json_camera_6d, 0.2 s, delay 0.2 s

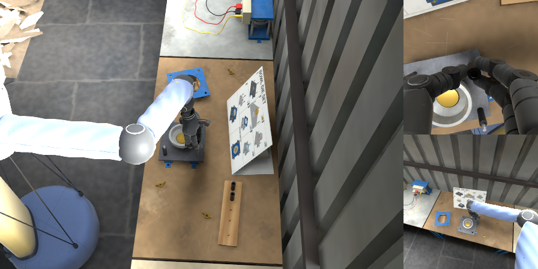R -20 32 1952, 18 60 78, -30 78 -54, 6, tips 0 -14 176, 15 15 178, -15 14 178. Base. Camera 1811, -1 -54 -84
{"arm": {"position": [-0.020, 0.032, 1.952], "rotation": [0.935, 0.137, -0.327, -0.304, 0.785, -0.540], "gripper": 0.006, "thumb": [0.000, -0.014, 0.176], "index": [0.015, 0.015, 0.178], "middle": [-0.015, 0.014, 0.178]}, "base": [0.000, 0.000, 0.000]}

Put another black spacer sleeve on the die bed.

{"arm": {"position": [-0.020, 0.053, 1.986], "rotation": [0.935, 0.137, -0.327, -0.304, 0.785, -0.541], "gripper": 0.000, "thumb": [0.000, -0.006, 0.172], "index": [0.015, 0.007, 0.175], "middle": [-0.015, 0.006, 0.174]}, "base": [0.000, 0.000, 0.000]}
